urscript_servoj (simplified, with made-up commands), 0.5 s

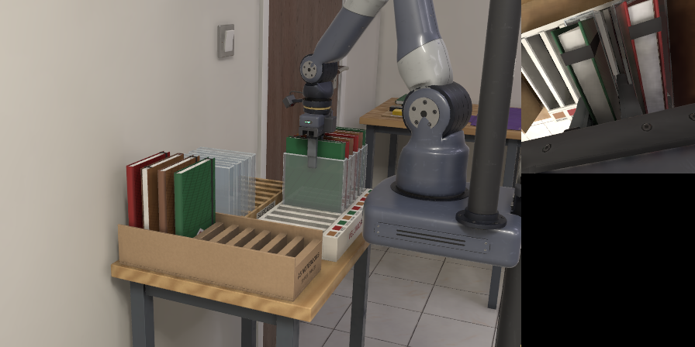R joints 16 24 119 0 37 -16, 349 -81 166, 0 0 -100, 0 -100 0, 23. Torso joints 541. Base. Camera -142 1338 564, 39 -88 -28, -91 -41 2
servoj([0.2756, 0.4160, 2.0776, 0.0019, 0.6427, -0.2782])
rq_move(201)
set_torso([0.541])
set_base([0.000, 0.000, 0.0000])

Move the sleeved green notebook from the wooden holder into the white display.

rq_move(166)
set_base([0.000, 0.000, 0.0004])
